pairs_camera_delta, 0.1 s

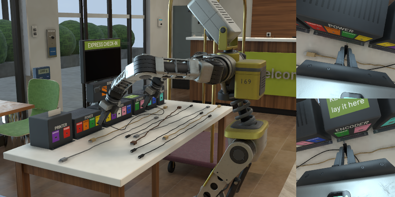R -16 35 2168, -43 80 41, 50 -17 85, 10. L -222 109 1803, -44 80 41, 48 -18 86, 10. Base. Camera 523, 0 -98 -20

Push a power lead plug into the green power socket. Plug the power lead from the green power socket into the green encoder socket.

R: position x=-4 y=+7 z=+3 rotation rx=+0.0 ry=-0.6 rz=+0.2 grip=-10 | L: position x=-4 y=+6 z=+3 rotation rx=+0.0 ry=+0.3 rz=+0.4 grip=-10 | base forward=+0 left=+0 turn_left=+0.0
